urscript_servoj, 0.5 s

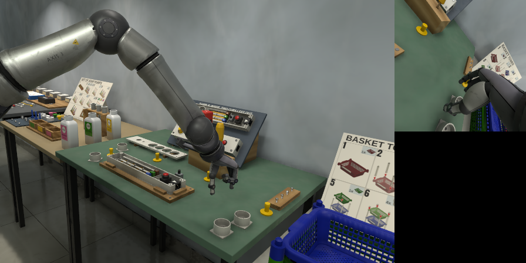R joints 127 21 -25 87 -95 16 83, 541 -423 82, -2 -4 -100, 98 -22 -1, 38, tips 12 5 105, 12 73 106, 6 37 62, -8 34 55. Torso joints 763. Base. Camera -62 -843 433, 73 63 -26, 67 -74 5
servoj([2.2202, 0.3730, -0.4448, 1.5103, -1.6573, 0.2793, 1.4465])
rq_move(135)
set_thumb([0.012, 0.005, 0.105])
set_index([0.012, 0.073, 0.106])
set_middle([0.006, 0.037, 0.062])
set_ring([-0.008, 0.034, 0.055])
set_torso([0.763])
set_base([0.000, 0.000, 0.0000])

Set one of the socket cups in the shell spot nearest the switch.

servoj([1.9536, 0.2661, -0.6545, 1.2883, -1.7237, 0.2956, 2.1974])
set_thumb([0.013, 0.005, 0.104])
set_middle([0.006, 0.036, 0.061])
